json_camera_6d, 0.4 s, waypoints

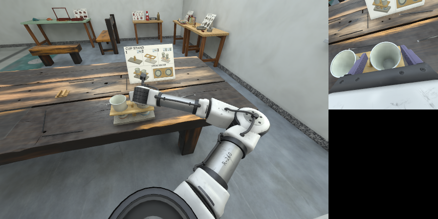R -128 -82 673, -19 -13 97, 97 -15 17, 94. Base. Camera 563, 0 -73 -68
{"arm": {"position": [-0.128, -0.082, 0.673], "rotation": [-0.128, -0.979, -0.157, 0.973, -0.155, 0.172], "gripper": 0.094}, "base": [0.000, 0.000, 0.000]}

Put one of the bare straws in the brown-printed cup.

{"arm": {"position": [-0.128, -0.085, 0.667], "rotation": [-0.129, -0.979, -0.156, 0.973, -0.156, 0.171], "gripper": 0.094}, "base": [0.000, 0.000, 0.000]}
